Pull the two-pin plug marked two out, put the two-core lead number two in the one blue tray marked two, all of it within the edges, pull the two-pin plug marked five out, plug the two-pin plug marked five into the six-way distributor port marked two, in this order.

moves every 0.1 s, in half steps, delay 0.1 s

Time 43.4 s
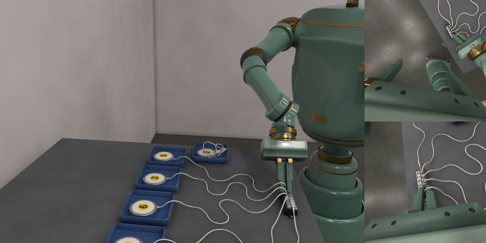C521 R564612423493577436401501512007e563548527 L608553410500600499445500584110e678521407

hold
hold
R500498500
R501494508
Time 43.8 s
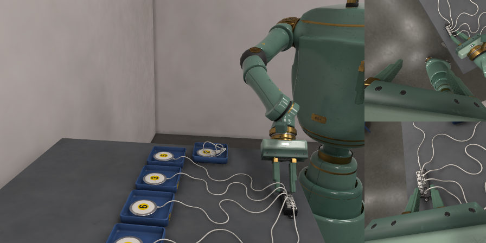C521 R564612423493577436401501512026e563548527 L608553410499600499445500584110e678521407

R503490524e472496520
R502480540503504500500
R502464552510510498500
R499454552517516496500
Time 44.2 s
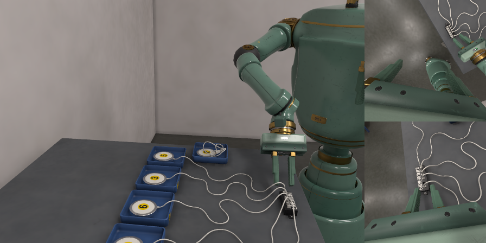C521 R565609429491578438401501514026e557546531 L608554410500600500445500584110e678521407

R495452541522522493500
R488450529525524493500
R484448521528524493500
R480446517528526493500
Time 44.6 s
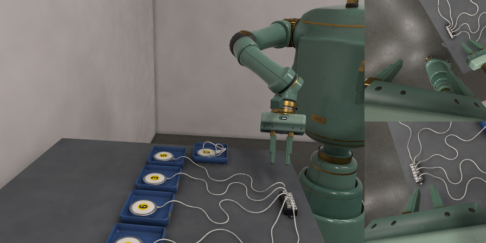C521 R563598438486587452405502531026e553535532 L608554410500600500445500584110e678521407

R481444513525526493500
R486456509521520494500
R495478506
hold
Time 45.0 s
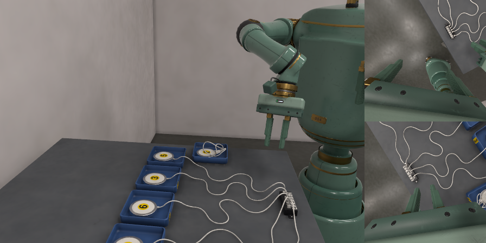C521 R559588440484594469411500546026e558525528 L608554410500600499445500584110e678521407

hold
hold
hold
hold
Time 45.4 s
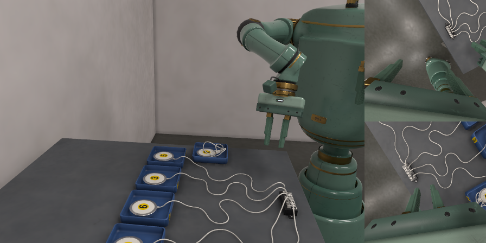C521 R559588440484594470411500546026e558525527 L608554410500600499445500584110e678521407

R500498500
hold
hold
hold
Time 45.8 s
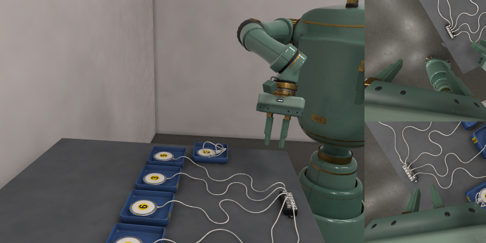C521 R559588440484594470411500546026e558525527 L608554410500600499445500584110e678521407

done
